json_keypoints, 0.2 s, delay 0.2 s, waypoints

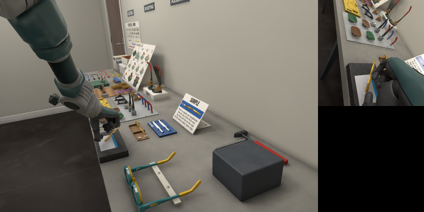R 369 -216 36, 3 3 -100, 82 57 4, 16, tips 17 25 106, 17 69 108, 7 43 74, -10 40 66, -22 39 59. Base. Camera 130 -868 382, 55 76 -35, 79 -61 -7
{"arm": {"points": [364.6, -218.9, 156.0, 353.7, -226.1, 35.4, 383.3, -205.4, 36.9], "thumb": [17.2, 25.2, 106.0], "index": [17.1, 69.2, 107.8], "middle": [6.6, 43.4, 73.8], "ring": [-9.9, 40.1, 66.0], "little": [-21.7, 39.5, 59.2]}, "base": [0.0, 0.0, 0.000]}

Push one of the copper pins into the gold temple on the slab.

{"arm": {"points": [364.3, -219.0, 166.7, 353.3, -226.4, 46.1, 383.3, -205.4, 47.6], "thumb": [17.0, 25.7, 106.0], "index": [17.1, 69.1, 107.9], "middle": [6.6, 43.7, 73.0], "ring": [-9.9, 40.2, 65.6], "little": [-21.5, 39.5, 59.2]}, "base": [0.1, 0.1, 0.000]}
